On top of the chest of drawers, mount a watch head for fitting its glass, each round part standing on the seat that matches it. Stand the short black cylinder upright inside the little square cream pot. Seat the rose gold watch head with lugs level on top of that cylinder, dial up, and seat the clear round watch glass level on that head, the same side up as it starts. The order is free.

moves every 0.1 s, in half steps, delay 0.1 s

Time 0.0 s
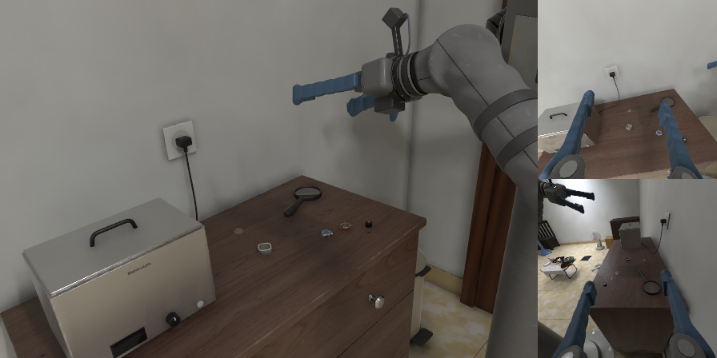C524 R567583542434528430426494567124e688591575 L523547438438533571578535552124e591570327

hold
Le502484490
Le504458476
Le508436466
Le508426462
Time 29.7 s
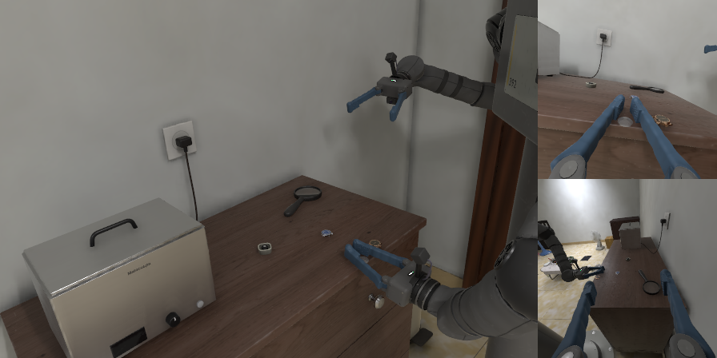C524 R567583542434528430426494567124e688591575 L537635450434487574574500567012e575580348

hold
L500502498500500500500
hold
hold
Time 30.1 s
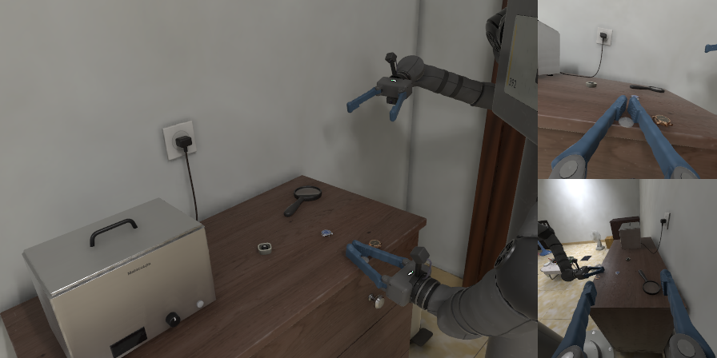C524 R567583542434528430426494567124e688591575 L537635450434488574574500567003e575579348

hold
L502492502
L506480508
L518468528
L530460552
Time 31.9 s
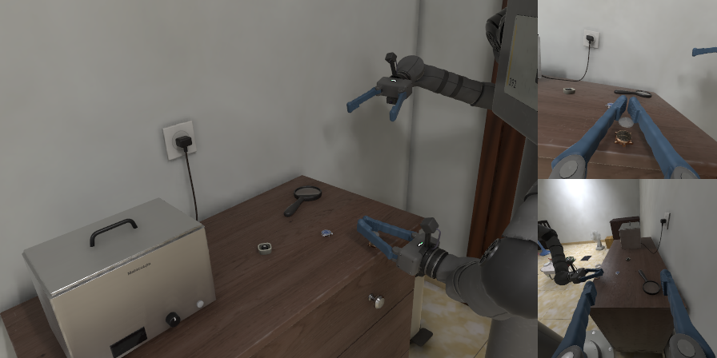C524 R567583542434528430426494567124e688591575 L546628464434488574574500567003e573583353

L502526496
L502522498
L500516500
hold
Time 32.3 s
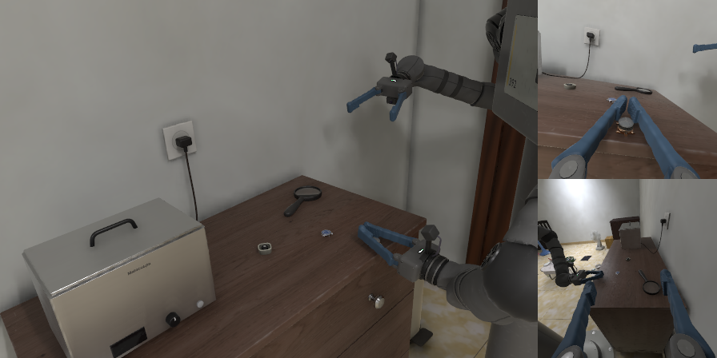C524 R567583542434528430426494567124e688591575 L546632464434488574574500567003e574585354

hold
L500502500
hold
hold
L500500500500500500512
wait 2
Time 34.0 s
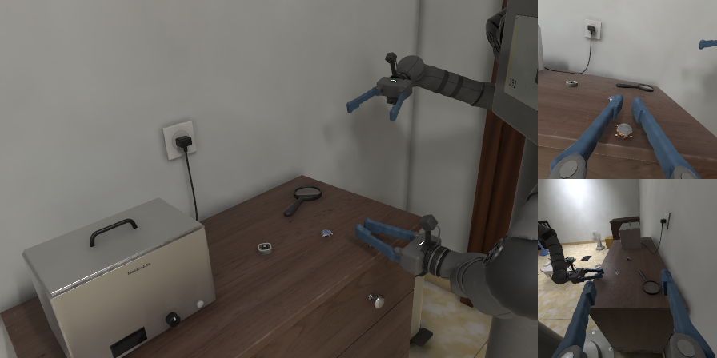C524 R567583542434528430426494567124e688591575 L546630464431499573573499569018e573581351

L506490494466494464500
L508492492466494464500
L510494492466494464500
L512496490468494462500e466450506
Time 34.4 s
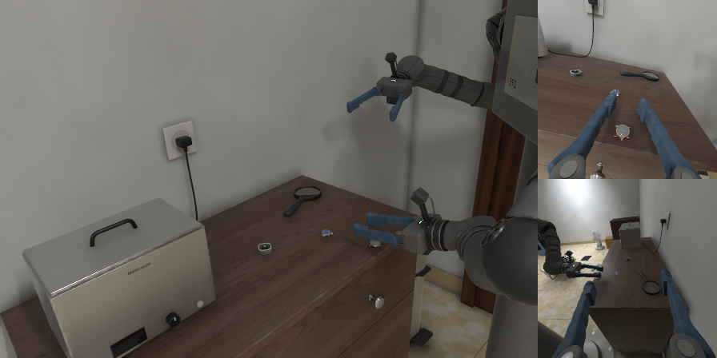C524 R567583542434528430426494567124e688591575 L547628463431526568570497572042e569573348

L514498488468494462500
L516500486466494462500
L516502486466494462500
L516502486464494462500
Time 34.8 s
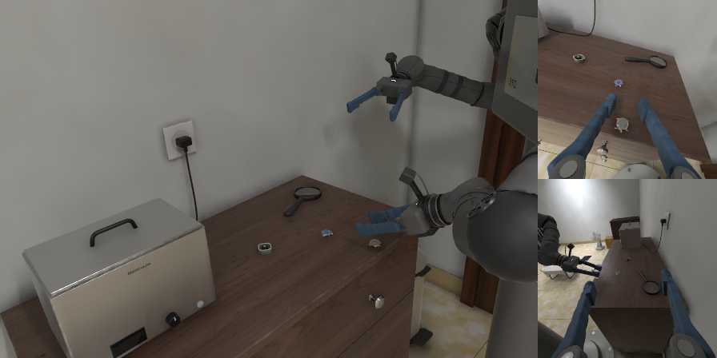C524 R567583542434528430426494567124e688591575 L549628461437551558566496575042e564565349

L516504486464492462500
L516504486464492462500
L516508484466492462500
L514510486466494464500
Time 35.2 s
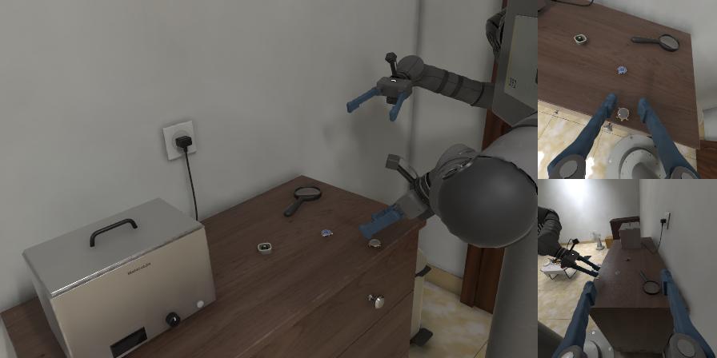C524 R567583542434528430426494567124e688591575 L551628459448573544563497578042e557556355

L510514488468494466500
L506512492474494470500
L506510496482496478500
hold
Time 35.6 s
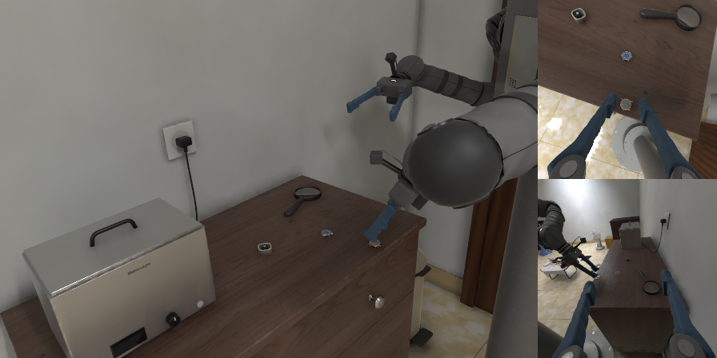C524 R567583542434528430426494567124e688591575 L553630457462588529560500580042e551548363

L502502500494498494500
hold
L500500500
hold
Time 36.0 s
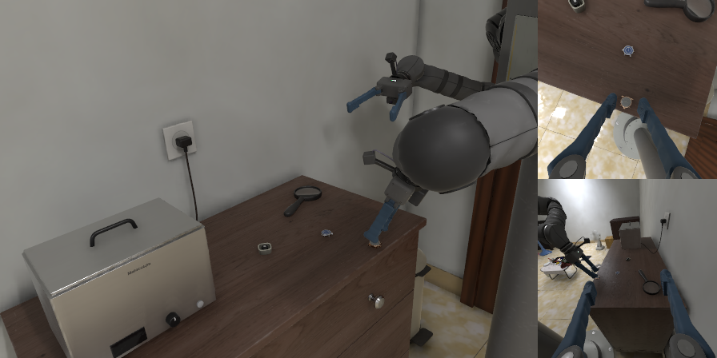C524 R567583542434528430426494567124e688591575 L553630457467591524559500581042e549545366

hold
L496508502
L492516506
L488530508
L486536510
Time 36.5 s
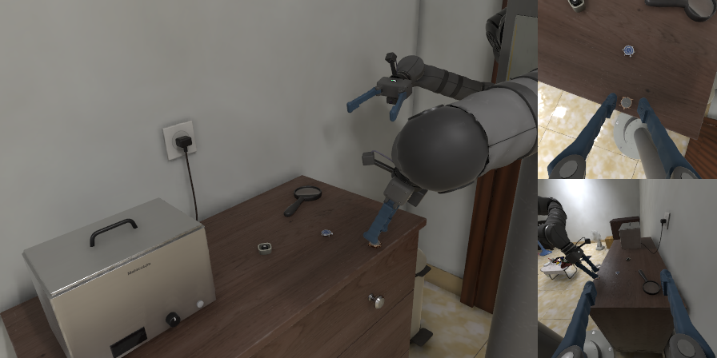C524 R567583542434528430426494567124e688591575 L553631457467591524559500581042e549546366

L490532508
L494524504
hold
hold
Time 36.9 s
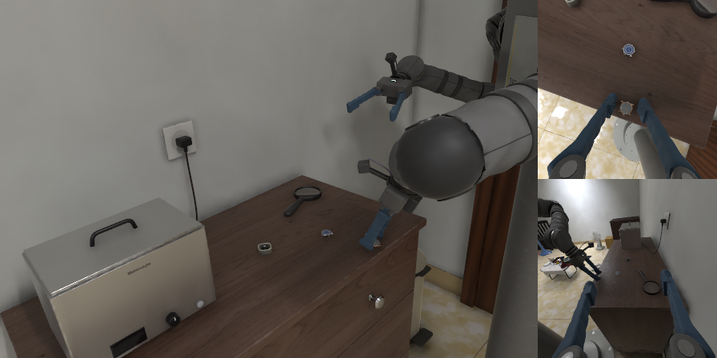C524 R567583542434528430426494567124e688591575 L551636458467591524559500581042e549549368

hold
hold
L500500500500500500479
hold
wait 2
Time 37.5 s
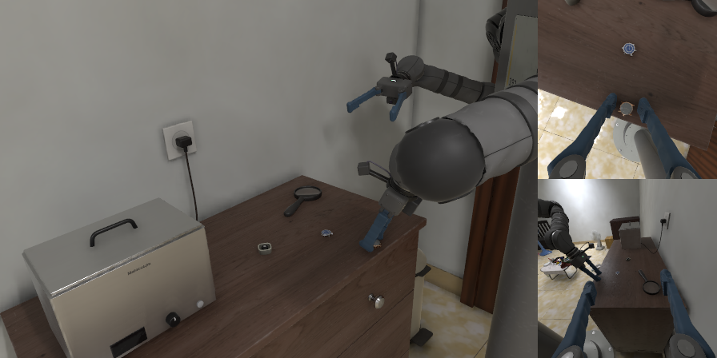C524 R567583542434528430426494567124e688591575 L551637458467591524559500581042e549550367

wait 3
L500500500500500500496
hold
hold
L498494500
L496488500
L480476500
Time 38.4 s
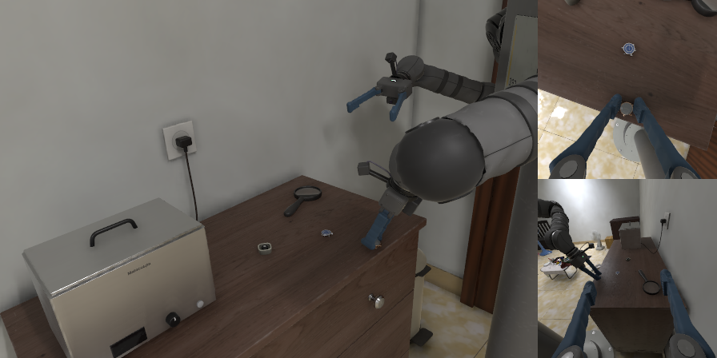C524 R567583542434528430426494567124e688591575 L551637458467591524559500581024e549550367

L458470498
L430470496500494500500
L406474496500490500500
L392480496500486500500
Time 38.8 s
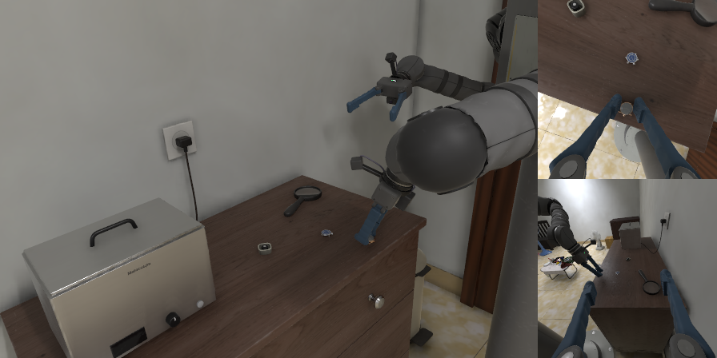C524 R567583542434528430426494567124e688591575 L545633458467591524558500581024e549545366

L384484493500486500500
L382488493500486500500
L382488493502484502500
L382490493502484502500
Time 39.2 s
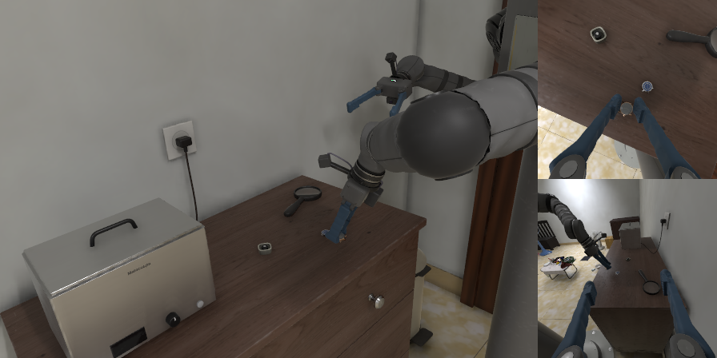C524 R567583542434528430426494567124e688591575 L528630457466592521552500586024e548541366

L382492493500484502500
L384494493500486502500
L390494494500486502500
L408496494500488502500
